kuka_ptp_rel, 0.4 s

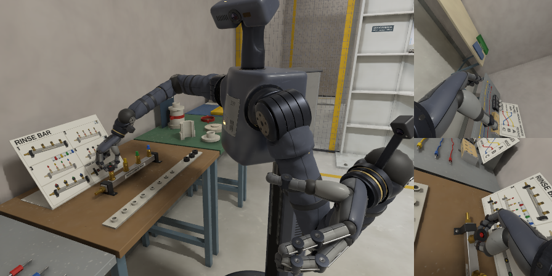R joints 89 69 -109 104 -112 37 -152, 547 -319 106, -1 1 -100, 95 32 -1, 23, tips 16 26 124, 24 64 126, 6 64 125, -10 43 56, -22 42 51. L joints -16 9 104 143 88 -85 84, 221 495 362, 95 -30 5, -29 -90 33, 96, tips 15 12 123, 21 -106 124, 4 -106 125, -13 -107 122, -28 -104 102. Torso joints 735. Base. Camera 385 766 575, -22 -92 -33, -97 25 -3

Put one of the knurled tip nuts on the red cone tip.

R: PTP_REL {A1 -1.27, A2 -0.48, A3 -0.23, A4 -0.67, A5 -1.21, A6 -1.22, A7 0.74}
R: GRIP(8.7)
